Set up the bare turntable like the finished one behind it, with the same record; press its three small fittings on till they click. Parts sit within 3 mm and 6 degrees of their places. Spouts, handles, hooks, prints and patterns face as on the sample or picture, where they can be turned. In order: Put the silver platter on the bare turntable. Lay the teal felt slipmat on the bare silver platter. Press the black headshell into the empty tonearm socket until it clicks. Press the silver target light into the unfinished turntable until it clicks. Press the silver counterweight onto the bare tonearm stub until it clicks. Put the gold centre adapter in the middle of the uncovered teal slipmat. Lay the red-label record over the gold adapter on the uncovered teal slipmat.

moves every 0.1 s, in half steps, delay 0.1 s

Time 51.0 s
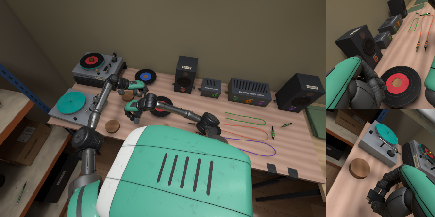C556 R453686360495600502409494540013t515530624i523558625m506558625r490543556l478541551e558675343 L468684395533594489414525456000t521456580i518452625m506456575r490460566l478461560e420650310

B540562513
B539560512
B537557511
B535554511
B533550510
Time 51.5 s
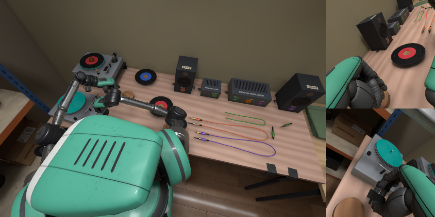C556 R412686365495600502407495536013t515530624i523558625m506558625r490543556l478541551e517675353 L425684401534594491416525452000t521456580i518452625m506456575r490460566l478461560e381650314

B530545509
Ri499491497 B527541508
B523535507
B519529506
B515522505
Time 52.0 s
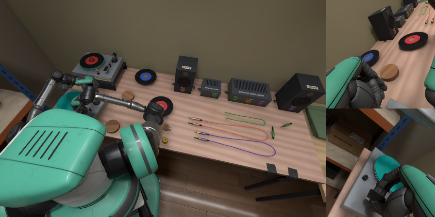C556 R383686368495600502406495534013t515531624i524558625m506558625r490543556l478541551e487675359 L396684404534594492417526450000t521456580i518452625m506456575r490460566l478461560e352650316

B511516503
B506509502
hold
R506498498
hold
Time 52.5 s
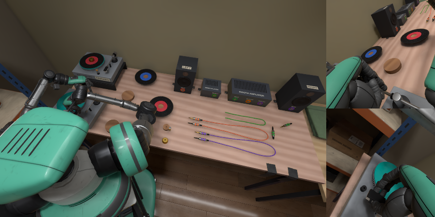C556 R375686368495600502406495533013t515531624i524558625m506558625r490543556l478541551e477675361 L388684405534594492418525449000t521456580i518452625m506456575r490460566l478461560e343650316

hold
hold
hold
hold
hold
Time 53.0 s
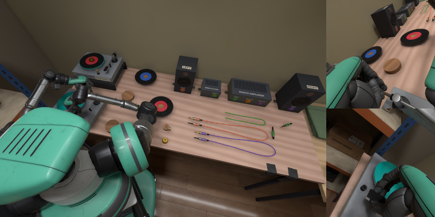C556 R376686368495600502406495533013t515531624i524558625m506558625r490543556l478541551e477675361 L388684405534594492418525449000t521456580i518452625m506456575r490460566l478461560e343650316

R502506494 L502494494
R502516490 L502492490
R502540486 L500504486
R502558484 L500520484
R502560488 L502528488
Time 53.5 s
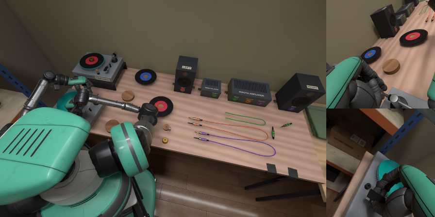C556 R376691366495600502406495533013t515531624i524558625m506558625r490543556l478541551e479677360 L388684403534594492418525449000t521456580i518452625m506456575r490460566l478461560e341651315

R502544494500498500500 L502528494
R502524498 L502518498
hold
hold
hold
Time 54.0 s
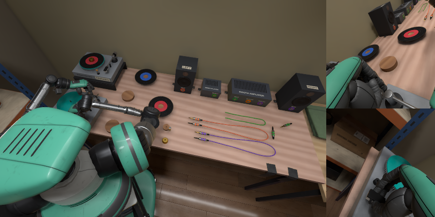C556 R376699365495600502405495532013t515531624i524558625m506558625r490543556l478541551e482681357 L388689402534594492418525449000t521456580i518452625m506456575r490460566l478461560e340655313

hold
hold
R500498500
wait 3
R500500504 L500502502500498500500
R500500510502498500500 L500506504
R502500514504498500500 L500510506
R504500514 L500510506
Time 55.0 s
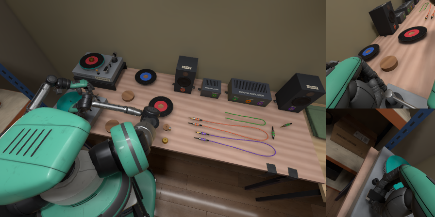C556 R376699366495600503405494531013t515531624i524558625m506558625r490543556l478541551e482680357 L388690402534594492418525448000t521456580i518452625m506456575r490460566l478461560e340655313

R504500512 L500510502
R504500512 L500512500
R502500510 L500510500
R502500506 L500506500
L500502500
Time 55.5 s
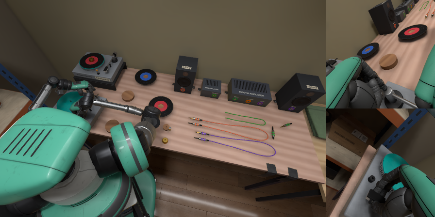C556 R377699369495600503405494531013t515531624i524558625m506558625r490543556l478541551e483680357 L388692403534594492418525448000t521456580i518452625m506456575r490460566l478461560e341656314

hold
R500498500
hold
Rt503524491i498488495m499488494 L500500500
R500500500t504531487i497485494m499485492 L500504500
Rt504532486i497484494 L500508498
R500500502t504533486i496483494m499484492 L500510498
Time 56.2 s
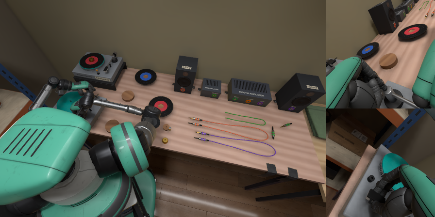C556 R377699370495600503405494531012t516531624i524558625m506558625r490543556l478541551e483680357 L388693403534594492418525448000t521456580i518452625m506456575r490460566l478461560e342656314

L500512498
R502498506i497483493 L500514498498500500500
R504500510 L500516496
R504500514 L500516496
R506500518 L500518494
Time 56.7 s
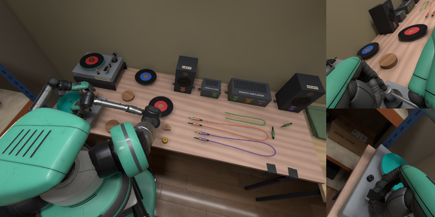C556 R378699370495600503405494530012t516531624i525558626m505558625r490543556l478541551e483679357 L388694403535593492419526448000t521456580i517452625m506456575r490460566l478461560e342657314

R506500520 L498520494i499501500
R506500522
R506502522 L500520498i500502499
R506502520t500533485
hold
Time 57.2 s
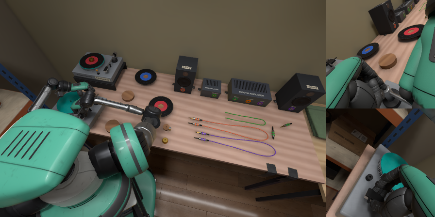C556 R378699371495600503405494530012t519531624i526558626m505557625r490543556l478541551e484679357 L388693402535593493419527448000t521456580i517450625m506456575r490460566l478461560e341657313

Li500501500
R504500516
R502500504t499533485i494482492 L502518504i500502500
R498500492 L504514508i501505498
R498500492 L502512508
R498500496500500500500 Li500504498
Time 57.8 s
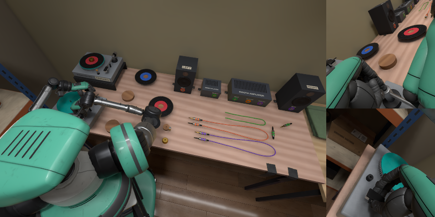C556 R378699371495600504405494531012t516531624i525558626m505558625r490543556l478541551e483679357 L389693402535593492419526448000t521456580i517453624m506456575r490460566l478461560e342657314

Li500503499
hold
Li500502500
Re490522484 Li500501500
Re477544466 Li499498500
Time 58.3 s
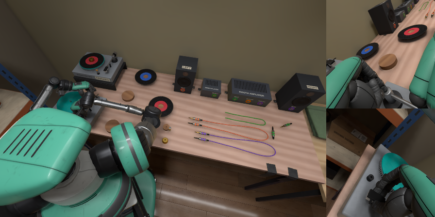C556 R378699370495600504405494531012t515531624i524558626m505558626r490543556l478541551e483680357 L389694403535593492418526448000t521456580i518456623m506456575r490460566l478461560e342657314

Re469556455 Li500499500
Re463556451 Li499498501
R498500500t502528489i497485494m500485493e461552449 Li499500500
Rt501512497i499494498m501494498e471534462
R500502502t500499500i500501500m501500500
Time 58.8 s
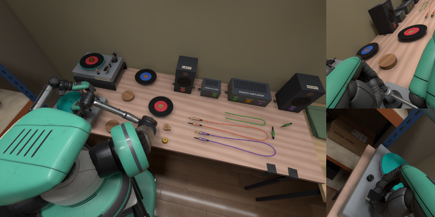C556 R378699370495600504405494530012t515531624i524558626m504558626r490543556l478541551e476692346 L389693403535593492418526448000t521456580i518455624m506456575r490460566l478461560e342657314

R500502502m500501500
Rt500499500i500502500m499502500
R500494500t500499500i500502500m499502500 L496508500
R500486498t500496500i500505500m500505500 L496504500
R504472498t500493499i499510499m501510499r500497503l501498503 L494492500500498502500
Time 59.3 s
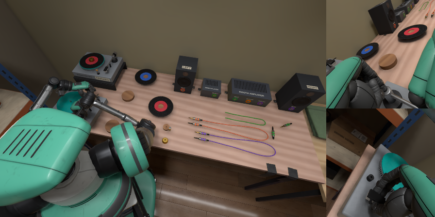C556 R378699370495600504405494530018t515528624i524561626m504561626r490543556l478541551e474693345 L389693403535593492418526448000t521456580i518454624m506456575r490460566l478461560e342657314

R512460498502502502500t500495500i499508499m501508499r500498506l501498505 L492478498i500501500
R532454499508504504500t500498500m501505499r500499505l500499504 L486462490504494502500i500499500
R556458499512506506500i500501500m501501500r500500503l500499502 L478456482506490504500i500498501e446492471
R578470513516508508500t500501500r500501504l500500502 L466456473508486504500
R593484530520512510500t500501500 L455460467510484506500i500498501
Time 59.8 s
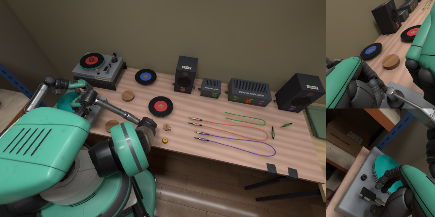C556 R384690370492599509406490532032t515523624i523570625m506570625r490541561l478540555e478692346 L386687401533594495420525445000t521456580i518454624m506456575r490460566l478461560e335656310

R601496552520512510500 L449468463512482506500
R601504568518512508500r500500502l500500502 L451474463512480506500
R605506572512512506500e597484452 L453478465510482504500
R609508568510512506500r500499501e591482446 L457482469508484502500
R617508558506510504500r500499501l501500501e589478438 L462484473506486502500
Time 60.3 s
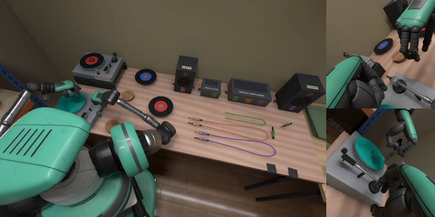C556 R409688384486596525411477539031t515524624i524569625m506570625r490541565l478539558e504690337 L373679393528596510429527436000t521456580i518452625m506456575r490460566l478461560e318656295

R625508544504508502500l501500501e579478429 L466488475504488502500
R629506530502508502500e565484417 L468488477504488502500
R630508516502508502500e546496409 L470492479504488502500
R632508504500508500500e530504405 L470492479504490502500
R634510492498508500500e514508406 L470490481504490502500
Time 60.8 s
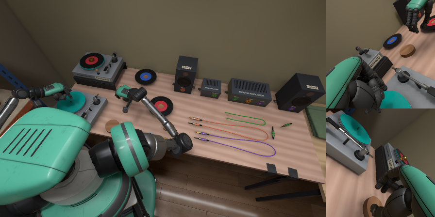C556 R441689394484594530415472544031t515524624i524569625m506570625r490540566l479539559e523686317 L364676387524595518436530429000t521456580i518452625m506456575r490460566l478461560e310655284

R632510478496508498500e502510406 L470490481504490502500
R627512466494508498500 L470492479504488502500
R623510454492508498500 L468490477504488500500
R619512444490508498500 L466492475502488500500e483486458
R613514432488508496500 L464492475502488500500
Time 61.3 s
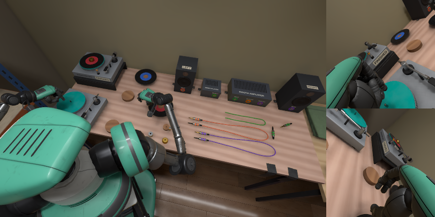C556 R474691388486595529418473551031t515524624i524569625m506570625r490540566l479539559e524688292 L356674382521595524443532424000t521456580i518452625m506456575r490460566l478461560e306654275

R607516424484510494500 L460492473504486502500
R601522416478512492500 L453494469504484502500
R593526412474512490500 L449496465502482500500
R579530417472512490500 L449500465502482500500
R563532425474512490500 L453504469502484500500
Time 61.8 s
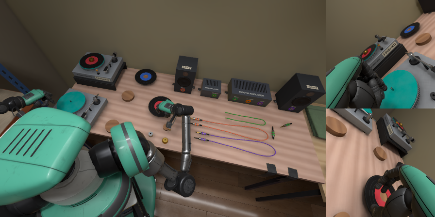C556 R501695368493598516422485561031t515524624i524569625m506569625r490540566l479539559e520685272 L344672375517594529454534418000t521456580i518452625m506456575r490460566l478461560e302650262

R543528445478508492500 L464506477500488500500
R527522466484506494500 L476506484500492500500
R514514484490504496500 L488506492
hold
hold
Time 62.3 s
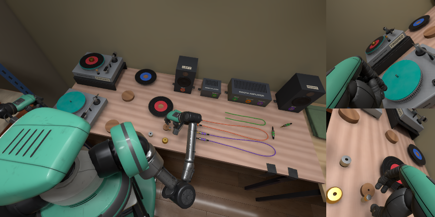C556 R512701355500600501426499568031t515524624i524569625m506569625r490540566l479539559e518681264 L336673369514594532462535414000t521456580i518452625m506456575r490460566l478461560e301649252

hold
hold
R496508502
R492518502500498500500
R490530504
R490538502
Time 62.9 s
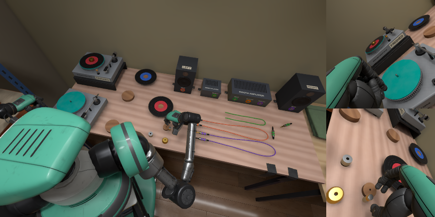C556 R511703355500600500426500567031t515524624i524569625m506569625r490540566l479539559e518681264 L336674369514594532462535414000t521456580i518452625m506456575r490460566l478461560e301649252

R494542502
R498538500
R500530500
R498520500
R500510500
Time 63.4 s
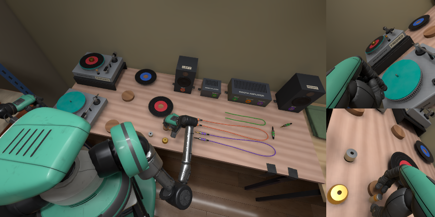C556 R510713356500600500426500567031t515524624i524569625m506569625r490540566l479539559e515683262 L336674369514594532462535414000t521456580i518452625m506456575r490460566l478461560e301649252

hold
hold
hold
R500498498498500500500t500504500i500496500m500495500
hold
Rt500504500i500496500m500495500
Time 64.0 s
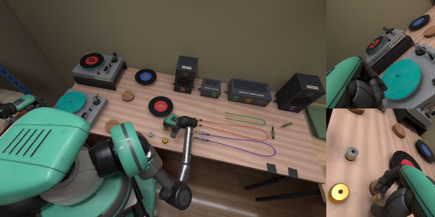C556 R510714355500600499426500567027t515526624i524567625m506567625r490540566l479539559e514683262 L336674369514594532462535414000t521456580i518452625m506456575r490460566l478461560e301649252

R500498500t500504500i500496500m500495500
Rt500504500i500496500m500495500
Rt500504500i500496500m500495500
Rt500504500i500496500m500495500
Rt500504500i500496500m500495500
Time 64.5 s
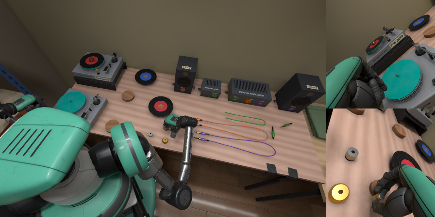C556 R510714355500600499426500567014t515532624i524561625m506560625r490540566l479539559e515683262 L336674369514594532462535414000t521456580i518452625m506456575r490460566l478461560e301649252

Rt500504500i500496500m500495500
Rt500502500i500495500m500494500
Rt500499500i500495500m500500499
Ri500495500
Rt500504499i500499500m500497499
